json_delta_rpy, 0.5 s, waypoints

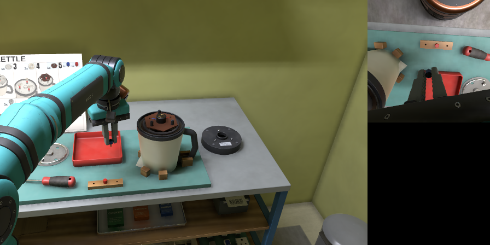R 403 -344 173, -1 0 -100, 12 99 0, 13. Base. Camera -412 10 811, 67 -51 -54, -57 -82 7

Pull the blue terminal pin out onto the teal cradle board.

{"arm": {"position": {"x": -6.8, "y": 65.0, "z": -89.3}, "rotation": {"roll": 0.0, "pitch": -0.4, "yaw": -6.0}, "grip": 0.00}, "base": {"forward": 0.0, "left": -0.1, "turn_left": 0.0}}
